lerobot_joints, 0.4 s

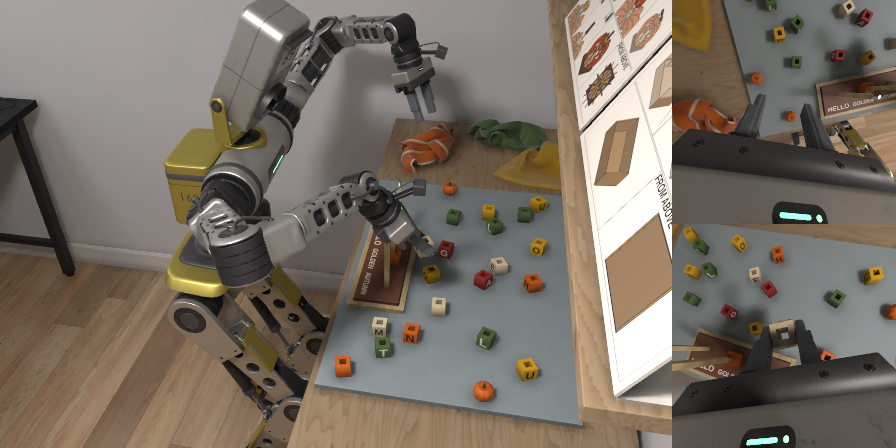R joints 130 55 -117 126 82 -54 49, 456 -144 194, 58 29 -76, 45 -89 0, 29. L joints 148 66 -117 112 113 -86 19, 409 276 275, 34 -16 -93, -42 -91 0, 47. Torso joints 334. Base. Camera 538 -1213 1027, -19 78 -59, 98 21 -4
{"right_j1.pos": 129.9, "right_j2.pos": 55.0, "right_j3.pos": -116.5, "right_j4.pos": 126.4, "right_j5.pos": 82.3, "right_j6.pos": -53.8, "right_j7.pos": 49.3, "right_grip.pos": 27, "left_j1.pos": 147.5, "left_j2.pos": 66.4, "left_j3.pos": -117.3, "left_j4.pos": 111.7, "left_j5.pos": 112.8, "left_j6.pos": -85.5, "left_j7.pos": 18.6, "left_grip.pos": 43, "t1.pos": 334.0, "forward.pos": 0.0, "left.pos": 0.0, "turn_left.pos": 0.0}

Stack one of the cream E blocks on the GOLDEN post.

{"right_j1.pos": 139.3, "right_j2.pos": 36.8, "right_j3.pos": -109.4, "right_j4.pos": 127.1, "right_j5.pos": 88.6, "right_j6.pos": -66.1, "right_j7.pos": 78.8, "right_grip.pos": 18, "left_j1.pos": 147.5, "left_j2.pos": 66.5, "left_j3.pos": -117.4, "left_j4.pos": 111.9, "left_j5.pos": 112.6, "left_j6.pos": -85.4, "left_j7.pos": 18.6, "left_grip.pos": 43, "t1.pos": 335.3, "forward.pos": -0.1, "left.pos": 0.0, "turn_left.pos": 0.0}
